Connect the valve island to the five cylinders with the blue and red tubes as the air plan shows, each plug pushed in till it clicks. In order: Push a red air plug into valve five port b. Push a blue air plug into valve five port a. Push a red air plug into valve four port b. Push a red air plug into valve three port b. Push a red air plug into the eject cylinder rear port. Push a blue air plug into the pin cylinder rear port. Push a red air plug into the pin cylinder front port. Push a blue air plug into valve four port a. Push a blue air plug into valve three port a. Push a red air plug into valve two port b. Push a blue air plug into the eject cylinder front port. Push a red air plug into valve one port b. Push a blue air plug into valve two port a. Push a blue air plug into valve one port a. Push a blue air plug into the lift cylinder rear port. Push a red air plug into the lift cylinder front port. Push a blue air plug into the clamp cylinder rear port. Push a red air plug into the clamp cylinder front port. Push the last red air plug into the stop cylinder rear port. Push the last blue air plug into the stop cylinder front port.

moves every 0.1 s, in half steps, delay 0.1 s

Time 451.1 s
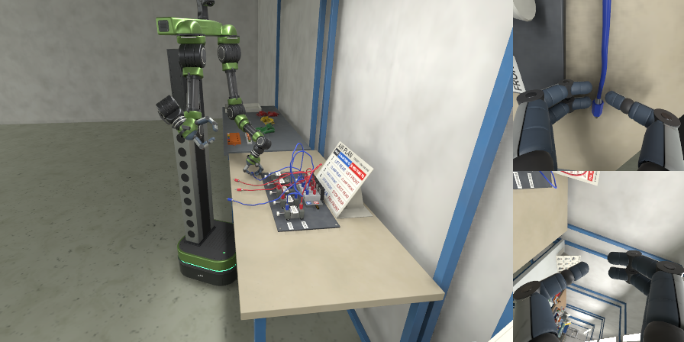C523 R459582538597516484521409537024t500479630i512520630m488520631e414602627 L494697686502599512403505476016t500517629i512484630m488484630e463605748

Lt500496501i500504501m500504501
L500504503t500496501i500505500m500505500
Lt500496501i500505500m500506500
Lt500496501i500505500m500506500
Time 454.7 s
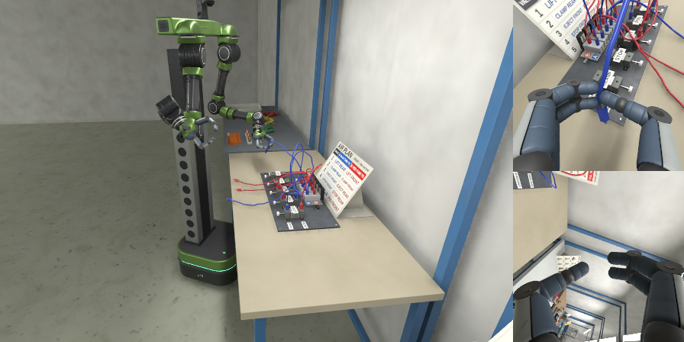C523 R459582538597516484521409537024t500479630i512520630m488520631e414601627 L520652692557555439419526448000t500510628i512492630m488493630e426601775

L559548452462492472500
L556548446464490473500
L557544440467488473500
L557540440468488475500
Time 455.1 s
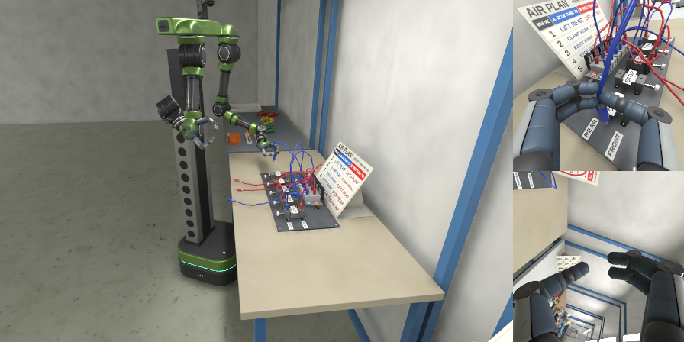C523 R459582538597516484521409537024t500479630i512520630m488520631e414601627 L531660683567529432426526438000t500510628i512492630m488493630e435604771

L549532447473488478500
L540522458480490483500
L528514471488492489500
L520508483492494494500t500490494i500508496m500508496
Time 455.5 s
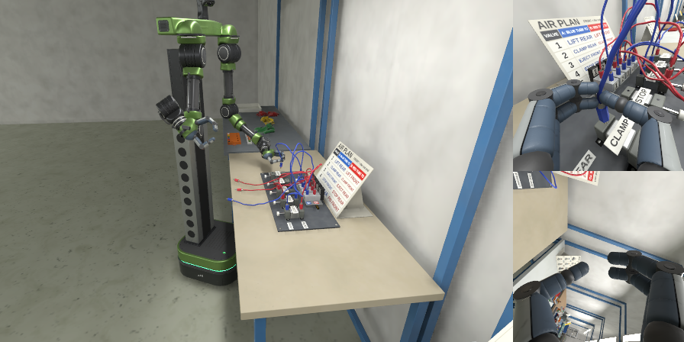C523 R459582538597517484521409537024t500479630i512520630m488520631e414601627 L540665674575509434434525429000t500510628i512492630m488493630e450606764

L511504491496496495500t500494497i500505498m500505498
L505500496497498497500
L502500499
Lm500505497
